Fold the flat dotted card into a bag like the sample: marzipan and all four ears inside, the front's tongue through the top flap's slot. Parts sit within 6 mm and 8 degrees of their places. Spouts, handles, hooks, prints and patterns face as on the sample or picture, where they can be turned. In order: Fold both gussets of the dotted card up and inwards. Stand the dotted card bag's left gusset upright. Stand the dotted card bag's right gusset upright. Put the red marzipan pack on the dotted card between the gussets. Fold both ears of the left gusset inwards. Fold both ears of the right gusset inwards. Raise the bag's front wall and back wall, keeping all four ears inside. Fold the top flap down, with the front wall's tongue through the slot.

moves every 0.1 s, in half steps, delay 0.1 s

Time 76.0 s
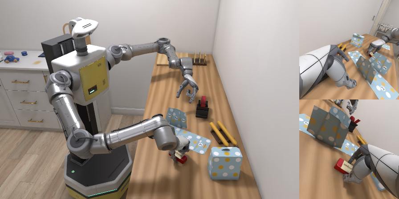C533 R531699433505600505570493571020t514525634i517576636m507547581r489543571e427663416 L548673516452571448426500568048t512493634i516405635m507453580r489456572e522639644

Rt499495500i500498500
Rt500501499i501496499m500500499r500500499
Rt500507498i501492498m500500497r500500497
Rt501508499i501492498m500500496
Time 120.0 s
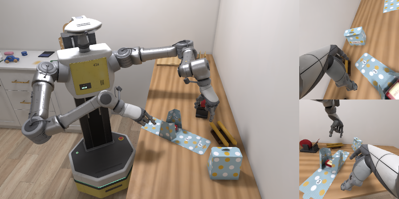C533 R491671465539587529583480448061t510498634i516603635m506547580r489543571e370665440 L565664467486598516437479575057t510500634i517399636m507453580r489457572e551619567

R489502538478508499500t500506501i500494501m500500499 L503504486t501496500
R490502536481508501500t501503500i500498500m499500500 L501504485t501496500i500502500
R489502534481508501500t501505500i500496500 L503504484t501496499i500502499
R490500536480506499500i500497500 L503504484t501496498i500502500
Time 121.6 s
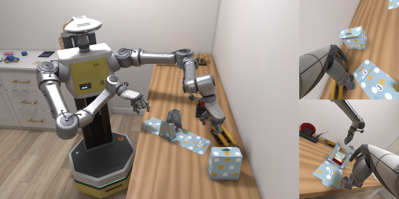C533 R489681496541587472571450451037t513514629i517588631m507547580r489543571e399669453 L570679453487598516437479574029t515481622i516418624m507453580r489457572e549627553

R516526526t500507499i500493499m500500497r500500498e518514519 L498550494t500500499i500501500m500499500
R505512513t501511498i501489499r500500497 L497522497t500499500i500502500m499500500
Rt500496499i500504499m500500502r500500501 Li500499500m500500501
R496498501t499492500 Li500499500
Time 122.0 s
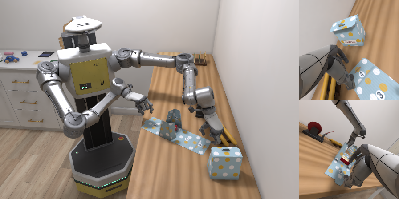C533 R494687502541587471571450451027t514521628i517580630m506547577r489543569e404673458 L570692451487598516437479574027t515480622i517420623m507453580r489457571e549633551

Ri499508500
hold
hold
R496498500 L496496501
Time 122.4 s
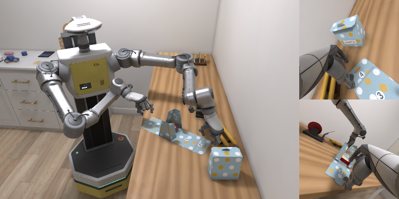C533 R494687502541587472571450451039t513513628i516588629m506547580r489543571e404673458 L570692451487598516436480574027t515479623i517419623m507453581r489457571e549633551

hold
hold
L496496501
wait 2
R499514498 L496514501
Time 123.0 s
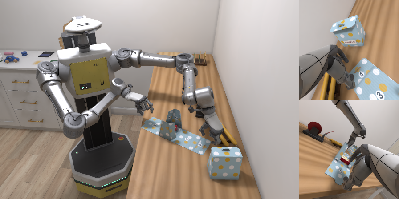C533 R493687502541587472571450451039t513513628i516588629m506547580r489543571e404673458 L570692451487598516436480574027t515479623i517419623m507453581r489457571e549633551

R501532497 L494532502
R501544497 L492544503
R503542497e490516502 L492540503
R499530498e494508500 L495528504
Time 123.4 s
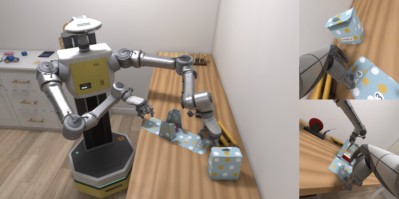C533 R494696501541587472571450451039t513513628i516588629m506547580r489543571e401677459 L569700451487598516436479574027t515479623i517419623m507453581r489457571e549637551

R500514500 L497514503
R498504501 L496504501
hold
R498500501
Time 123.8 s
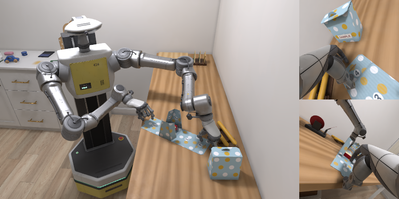C533 R494698501541587472572450451037t513514627i516588629m506547580r489543571e401677459 L568702451487598516436480574027t515479623i517419623m507453581r489457571e549638551

hold
L496498501
R501500497 L491498505
R507500495 L488500509
R509498495 L488500509
R507498495 L488500509
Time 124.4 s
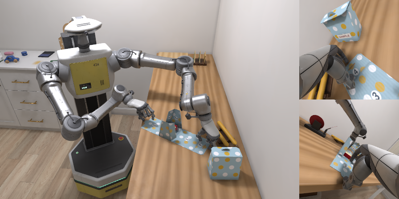C533 R495698500541587472572451451037t513514627i516588629m506547580r489543571e401677459 L567702452487598515436480575027t515479623i517419623m507453581r489457571e549638552

R505500496
R503498497 L493498505
R501496497 L494492502
R499492498t500499500 L494484502
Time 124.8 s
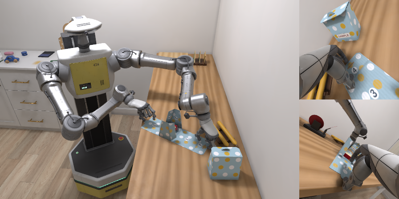C533 R497698499541587472572451451040t513512627i516588629m506547580r489543571e401677459 L566702453487598515436480574028t515479623i516417624m507453581r489457571e550638554

R499486498 L494474502i500503500
R499478498 L493464505
R498472501t500501500e501494497 L495452504e499476498
R500468500e506480493 L495444504e501470497
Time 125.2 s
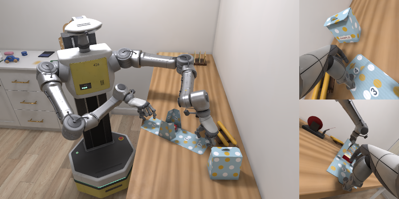C533 R497694499541587472572450451040t513512627i516588629m506547580r489543571e402676458 L565695453487598516436480575027t515479623i517420624m507453581r489457571e550634555

R504462499t500501500e511474494 L486438509i500499500
R507458495t500501500e511474496 L476436515
R509456495e511476496 L468434523
R512454491e511474496 L460434525
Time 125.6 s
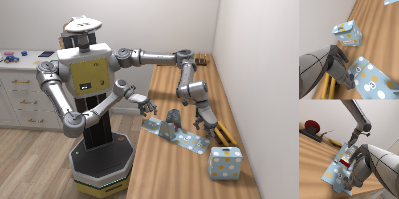C533 R499687498541587472572450451038t513513628i516588629m506547580r489543571e404671458 L562684456487598515436480574027t515479623i517419624m507453581r489457571e550629557

R515454488e512474498 L455438529
R519456487e509474497 L452444533
R519462487e509474497 L452454533
R519468487 L455462529
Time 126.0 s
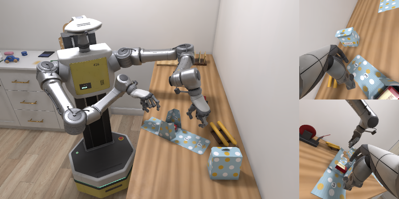C533 R503677495541587472572451451038t513513628i516588629m506547580r489543571e407664457 L552670463487598515436480575027t515479623i517419624m507453581r489457571e551621564

R515476488 L462472525
R511482490 L471480519
R508488493 L479486512
R505490496 L486490507
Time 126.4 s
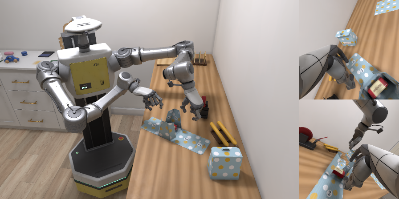C533 R506673493541587472572451451038t513513628i516588629m506547580r489543571e408662456 L546666467487598515436480575027t515479623i517419624m507453581r489457571e551619567

R496498501 L498498501
R489506506 L509504495
R483516511 L520514486
R478522515 L528520479
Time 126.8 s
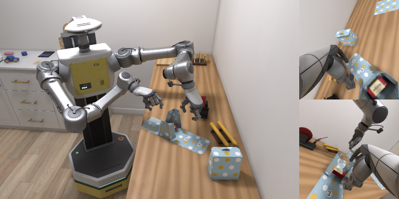C533 R506674493541587472571450451038t513513628i516588629m506547580r489543571e408662456 L547667466487598516436480574027t515479623i517419624m507453581r489457571e551619567

R476528515 L533526475
R476532515e492518503 L535530474
R480534514 L534534477
R481532513 L530536478
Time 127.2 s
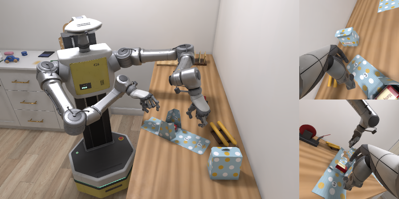C533 R501680496541587472571450451038t513513628i516588629m506547580r489543571e406666457 L555673461486598516437479574027t515479623i517419624m507453581r489457571e551622562

R485528510 L525536482
R488522509 L522532483
R489518506 L519526487
R491514505 L515524488
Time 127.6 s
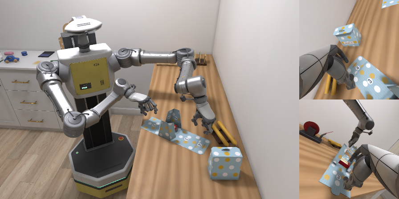C533 R499686498541587472571450451038t513513628i516588629m506547580r489543571e404671458 L561681456487598516437479574027t515479623i517419624m507453581r489457571e551627558

R493510505 L514518491
R491506505 L512512491
R488502507 L510502492
R484498508501502497500e497500499 L508494493498502501500
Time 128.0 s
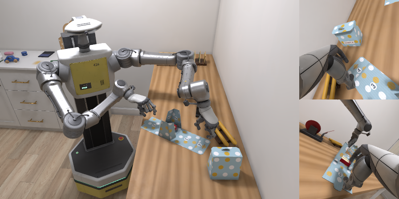C533 R497689499541587472571450451038t513513628i516588629m506547580r489543571e403673458 L564685454487598516437479574027t515479623i517419624m507453581r489457571e550630555

R483498500506506493500 L506492493496516501500
R482498492510512488500 L504494494494528500500
R482500487512514485500 L502496493492534501500
R484500487513514484500 L502498493492536503500t500502500i500499500e500504500
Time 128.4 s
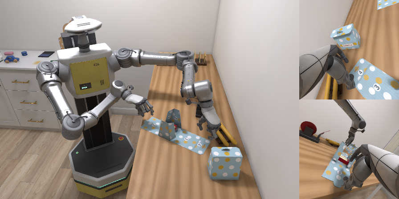C533 R494689498546585474564448443038t513513628i516588629m506547580r489543571e400677458 L566684452488598514451482585027t515479623i517419624m507453581r489457571e550631556

R484498487513514484500 L502498495492536503500i500498500
R484498487513514482500 L502496495492534501500
R484500487513514482500 L502496495492534501500t500501500
R484500487513514484500t499498502i500502502e481526505 L502496495494536502500
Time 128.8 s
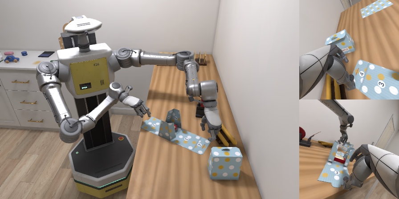C533 R491688495554581478551448431038t513513628i516588629m506547580r489543571e396684459 L567684450491599512476486596030t514481623i517417624m507453581r489457571e550631556

R482500487513514484500t499497503i500503503e482524504 L500496494494536502500
R482500487513514484500e481526507 L500496494492536503500
R484500487513514484500e483528511 L500496494492536503500
R485500488513516484500e483526511 L502496495492534503500
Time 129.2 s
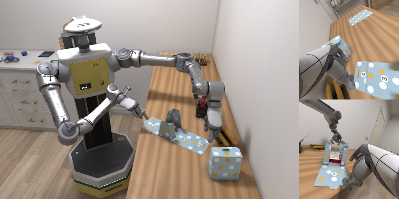C533 R489689492560578480539450422043t512510630i516591632m506547580r489543571e393688460 L568684449491599510499490599030t514481623i517417624m507453581r489457571e550633554

R484500487511516483500 L502498495494534502500
R484500487511514483500 L502498495494536500500
R484500487513514484500 L502498495494536500500
R485500488513514484500 L502496495494534502500
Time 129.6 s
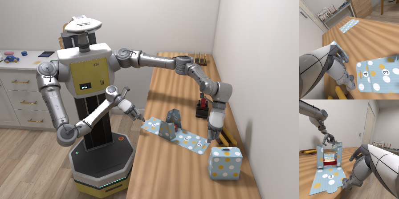C533 R486689489567572480524454414043t512510631i516591632m506547580r489543571e389694463 L569684447493599507526495596030t514482623i517417624m507453581r489457571e548635549

R483500489513514484500 L502494493494534502500
R483500489513514484500 L502496493494534502500
R488500490510510488500e488516507 L499496496494528500500
R492500495505508492500e494508502 L497496499496518500500
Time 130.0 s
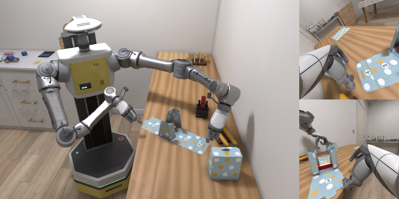C533 R483689487572566480510462408043t512510631i516591632m506547580r489543571e385700467 L570684445492600504549500587030t514482623i517417624m507453581r489457571e544637539

R496498500
L496498501500502500500
R498498501
L496496501
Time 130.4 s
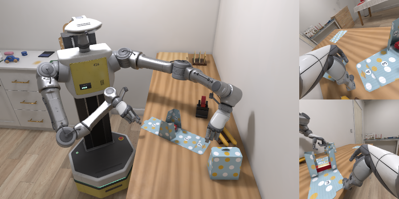C533 R483689486574565479507463407043t512510631i516591632m506547580r489543571e385701467 L570684445492600503554502584030t514482623i517417624m507453581r489457571e543637536

hold
hold
hold
L495496504
hold
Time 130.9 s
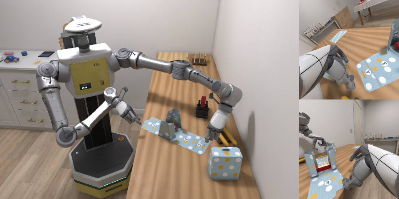C533 R483689486573565479507463407043t512510631i516591632m506547580r489543571e385701467 L570684445492600503554501584030t514482623i517417624m507453581r489457571e543637535

hold
hold
R499498503498498501500 L496500501502494499500
R500498506496494506500 L495500504504486499500
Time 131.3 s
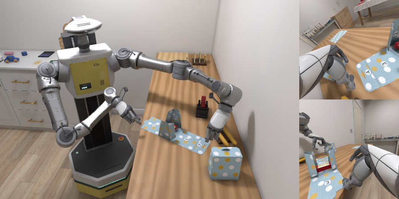C533 R483689486573565479507463408043t512510631i516591632m506547580r489543571e385701467 L570684445492600503554501584030t514482623i517417624m507453581r489457571e543637536

R504498511492490512500 L494500507504476499500e516498530
R507496514487486516500 L495502508506468498500t500498500i500502500e518494538
R508496516485484516500 L495504508506464498500i500503500m500500499
R508498516485484516500 L494504507506464498500t500495499i500506499m500500497r500500498
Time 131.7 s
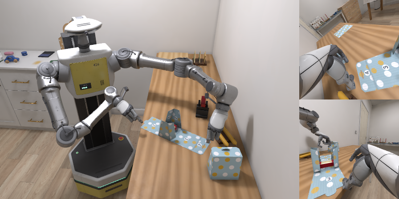C533 R484689488569570480518457412043t512510631i516591632m506547580r489543571e386698465 L570685446492600506536497593029t515481623i517418624m507453581r489457571e546636543

R508498516485486516500 L494504507506464498500t500501500i500501500m500500499r500500501
R508498516485486518500t501503497i500498498e515468484 L496504506506462498500t500501500i500499500m500500501r500500501
R508498516487484518500t500503499i500498500e515466482 L496504508508462497500t500501500
R508496516487484516500t501507499i501494500m500500498r500500499 L494502507508464497500
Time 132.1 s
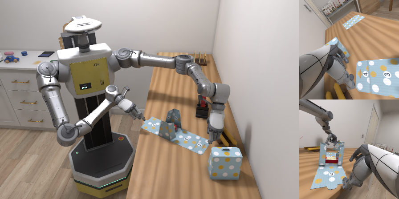C533 R487689492561577479536450421039t513513629i516590631m506547580r489543571e391690461 L569686448492599510505491599027t515480622i517420623m507453580r489457571e549634552

R507496514487484516500t500501500i500499500m501500500r500500501 L496502506506464498500
R508496516485484518500t500504499i500496499m500500499r500500499 L496502506506464498500
R506498517485486518500t500507498i500493498m500500497r500500497 L496504506508464497500
R508496516487486516500t500510498i501490498 L496504506508464497500
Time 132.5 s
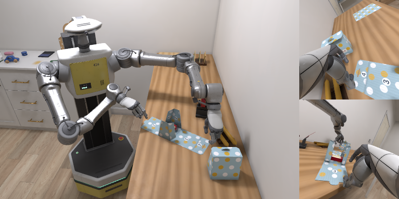C533 R489689495553582477551448432031t514519628i516584630m507547578r489543570e395685459 L569688449490599512478486597027t515480622i517420623m507453580r489457571e550632554

R508498516487484516500t500508499i501493499m500500497r500500497e514466486 L496504506508462497500
R508498516485484516500t498491500i499508499m500500503r500500503 L494502507508462497500
R508498516485484516500m500500504 L494504507506464498500
R509502518487486516500 L496508508505466496500
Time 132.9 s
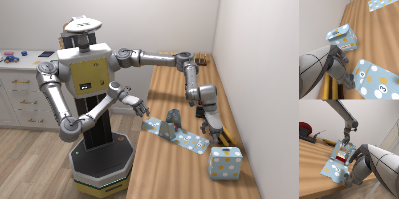C533 R491689498546585473565448444034t514516628i516586629m507547579r489543570e399677457 L568689450488598514452482586027t515480622i517420623m507453580r489457571e550632554

R513520517490490512500 L496526506508468497500
R514536516495492508500e511498507 L496542506506474498500e496514482
R510534509 L495550504504486499500
R503524503 L494544502
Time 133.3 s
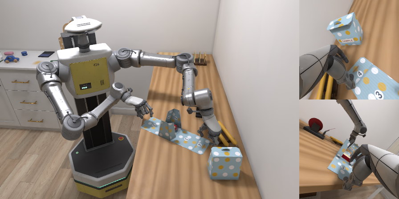C533 R493695501541587471571450451038t513513628i516588629m507547580r489543571e401676458 L568696451487598516437480575027t515480622i517420623m507453580r489457571e549633552

R498514501 L494532502
R498508501500500500500 L497514503
hold
R498500501
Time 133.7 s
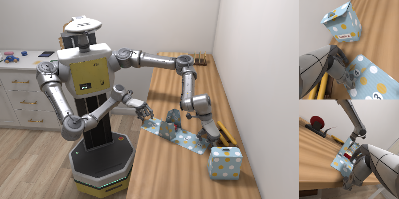C533 R494698501541587472571450451038t513514627i516588629m507547580r489543571e401678459 L568702452487598516437479575027t515480622i517420623m507453580r489457571e549636552

hold
hold
hold
L497498499
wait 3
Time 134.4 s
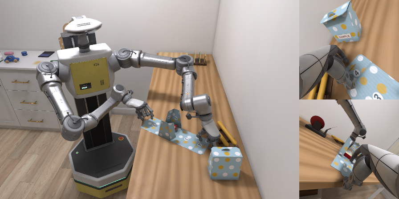C533 R494698501541587472571450451038t513514627i516588629m507547580r489543571e401678459 L568702451487598516437479575027t515480622i517420623m507453580r489457571e549637552

L498498501
L498500501
hold
Li500499500
Rt500498500
hold
Rt499497500
R501498497 L491498505
R507498495t499496500 L486498507
R507498495 L488498507i500499501
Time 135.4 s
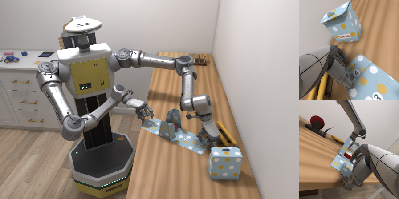C533 R494698501541587472571450451039t513512627i516588629m507547580r489543571e401678459 L567702452487598516437479575027t515479622i517419623m507453580r489457571e550637552

R505498496 L489498506
R505500496t500499500 L491498505
R503500497 L493500505
R501500497 L493500505500500500500
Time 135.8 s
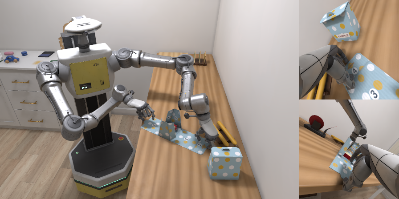C533 R496698500541587472571450451041t513511627i516588629m507547580r489543571e401677459 L565702453487598516437480575027t515479622i517418624m507453580r489457571e550636553

R501500497t500500501
L494500502i500501500
Li500502500
Li500503500
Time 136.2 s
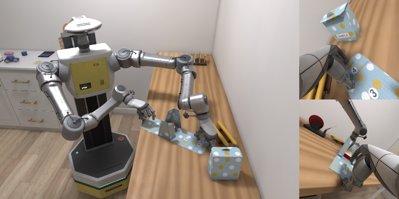C533 R496698500541587472572451451041t513511627i516588629m507547580r489543571e401677459 L565702453487598515437480575028t515479622i516417624m507453580r489457571e550636554

hold
Rt500501500 Li500504500
hold
R501500497 Li500504500
R501498497t500501500 L497498503i500505500
R501496497 L495494504
R500494500t500502500 L494488502i501506499
R500490500 L494482502
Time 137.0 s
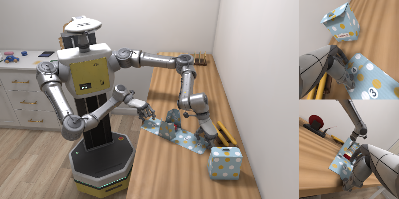C533 R496697499540587472572451451041t513510628i516588629m507547580r489543571e401677459 L565701453487598516437480575029t515479622i516416625m507453580r489457571e550636554

R500486500 L494474502i501507498
R499484498t500504499e502486495 L494474502i501508498
R499488498 L494482502
Li501508498
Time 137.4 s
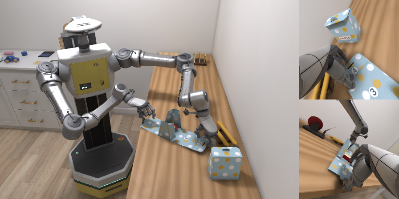C533 R496695499541587472572451451041t513510628i516588629m507547580r489543571e402675458 L565697453487598515436480574028t515479622i516417624m507453580r489457571e550634554

Rt501504499 L494498502i501508497
Li501509497
Rt501505499
hold
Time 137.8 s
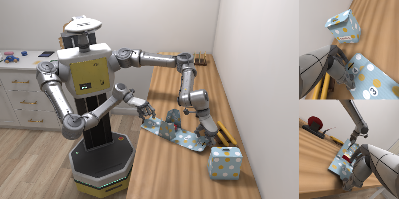C533 R496695499541587472572451451040t513511628i516588629m507547580r489543571e402675458 L565697453487598515436480574027t515479622i517419623m507453580r489457571e550634554

hold
Rt501504499 Li501507499
Rt501505499
R502492499 L494490502
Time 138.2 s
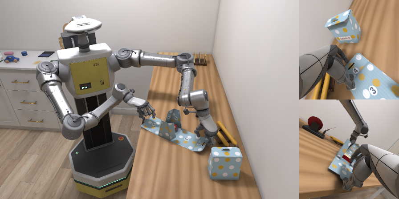C533 R496695499541587472572451451040t513512628i516588629m507547580r489543571e402675458 L565697453487598515436480574027t515480622i517419623m507453580r489457571e550634554

R503486497 L495478504
R503480497t501505499 L491466505
R501474497t501505499 L486458507
R502468499 L483452511i500502500
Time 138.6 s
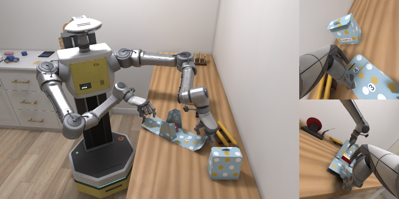C533 R497691499541587472571450451037t513514627i516588629m507547580r489543571e403674458 L563691454487598516437480575025t515480622i517424622m507453580r489457571e550631556

R503466497 L481450513i500500501e500474506
R503470497 L480454514i500499501e500474504
R503472497t499498501 L480458514i499496501
R502482499t499496501 L485472510i499496500
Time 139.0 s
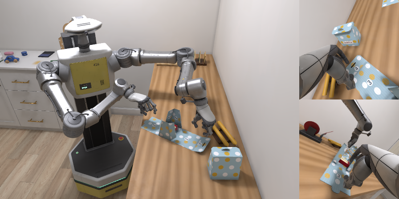C533 R498686498541587472571450451034t514517627i516588629m507547580r489543571e404671458 L560682457487598516437480575025t515480622i517424623m507453580r489457571e551627558

R500490500 Li499496500
Li500498500
hold
L498498501
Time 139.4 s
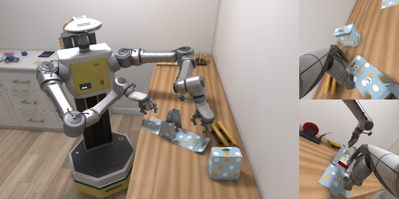C533 R499684498541587472571450451038t513513628i516588629m507547580r489543571e404670457 L559680457487598516437479575027t515479622i517419623m507453580r489457571e551625559

R491500505e499496498 L507508495
R485504510 L517522487
R476508515 L532548477
R466512523 L543570471
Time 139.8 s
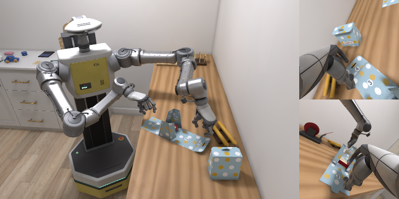C533 R496685499541587472571450451038t513513628i516588629m507547580r489543571e404671457 L563686454486598516437479575027t515479622i517419623m507453580r489457571e550628556

R463520527 L529570481
R465524526e493520505 L509554495
R467530525e491518503 L492528507
R468532523 L483508511
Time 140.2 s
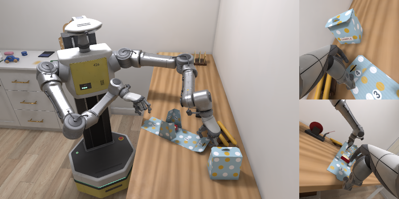C533 R490689504542586472571450451038t513513628i516588629m507547580r489543571e403674458 L567698452486598516437479575027t515479622i517419623m507453580r489457571e549634552

R474528516 L480498514
R483518511 L476500515
R491508505 L477498517
L477498517
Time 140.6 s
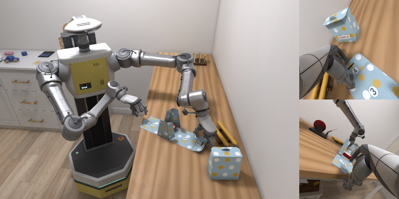C533 R485695507541586472571450451038t513513628i516588629m507547580r489543571e401678460 L563698455487598516437480575027t515479622i517419623m507453580r489457571e550634555

L480498514
L484498508
L492498503
L501500497
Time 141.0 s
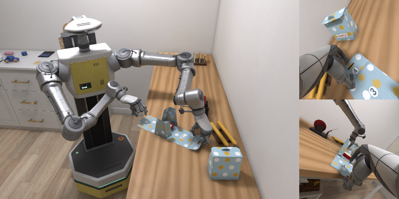C533 R485695507541587472571450451038t513513628i516588629m507547580r489543571e401679460 L560698457487598516437480575027t515479622i517419623m507453580r489457571e551634558

L503500497
hold
hold
R496502501 L495496504
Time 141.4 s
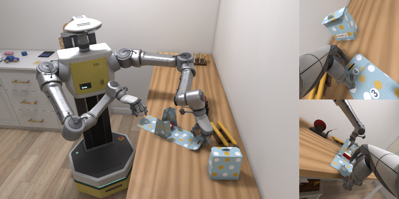C533 R485695507541587472571450451038t513513628i516588629m507547580r489543571e401679460 L560699457487598516437479575027t515479622i517419623m507453580r489457571e551634558

R498508501 L492496507
R500516500 L488496509
R500520500 L488498507
R500520500 L491498505
